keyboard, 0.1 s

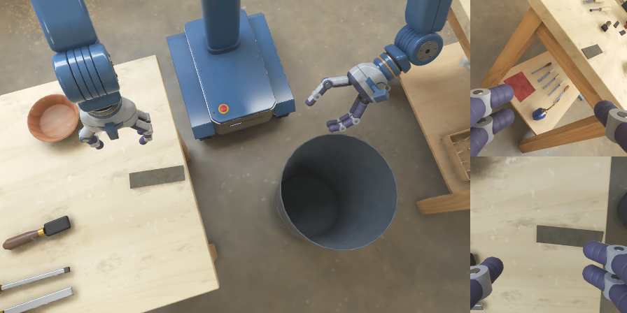R -227 661 197, -10 99 -11, 96 13 26, 69, tips 0 -49 146, 12 38 147, -12 38 147. L 212 739 280, -72 50 -47, -69 -56 46, 69, tips 0 49 146, 12 -38 147, -12 -38 147. Camera 1733, 0 97 23, 100 0 0

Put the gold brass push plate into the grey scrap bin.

R> a1 f7 s3 k1 e1 x19 thumb 0 3 0 index 0 -4 0 middle 0 -4 0 L> a14 f9 s9 i3 j3 x19 thumb 0 -3 0 index 0 3 0 middle 0 3 0
